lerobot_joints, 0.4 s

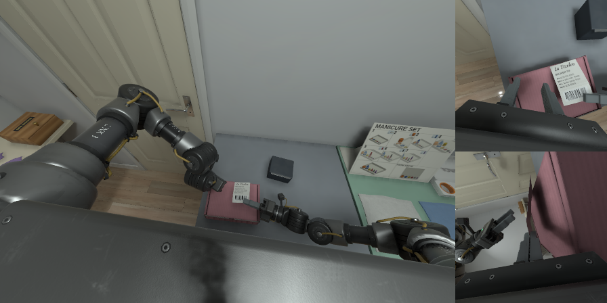R joints 30 42 -104 103 21 11 -58, 319 -44 122, 27 94 -21, -6 -20 -98, 0. L joints 78 13 -121 125 -63 -54 -10, 386 90 159, 38 -19 -91, -45 -89 0, 44. Torso joints 917. Base. Head 8 56. Camera 120 11 801, 55 8 -83, 14 -99 0
{"right_j1.pos": 30.4, "right_j2.pos": 41.8, "right_j3.pos": -104.2, "right_j4.pos": 103.0, "right_j5.pos": 20.9, "right_j6.pos": 10.8, "right_j7.pos": -58.4, "right_grip.pos": 0, "left_j1.pos": 77.6, "left_j2.pos": 13.0, "left_j3.pos": -121.3, "left_j4.pos": 125.1, "left_j5.pos": -62.9, "left_j6.pos": -53.8, "left_j7.pos": -10.4, "left_grip.pos": 40, "t1.pos": 917.3, "forward.pos": 0.0, "left.pos": 0.0, "turn_left.pos": 0.0, "pan.pos": 8.1, "tilt.pos": 56.1}

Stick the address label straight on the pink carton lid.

{"right_j1.pos": 26.6, "right_j2.pos": 40.5, "right_j3.pos": -105.1, "right_j4.pos": 100.0, "right_j5.pos": 23.2, "right_j6.pos": 12.8, "right_j7.pos": -60.9, "right_grip.pos": 0, "left_j1.pos": 71.7, "left_j2.pos": -4.2, "left_j3.pos": -124.7, "left_j4.pos": 116.9, "left_j5.pos": -73.3, "left_j6.pos": -64.5, "left_j7.pos": 8.5, "left_grip.pos": 40, "t1.pos": 917.1, "forward.pos": 0.1, "left.pos": 0.0, "turn_left.pos": 0.0, "pan.pos": 8.0, "tilt.pos": 56.1}
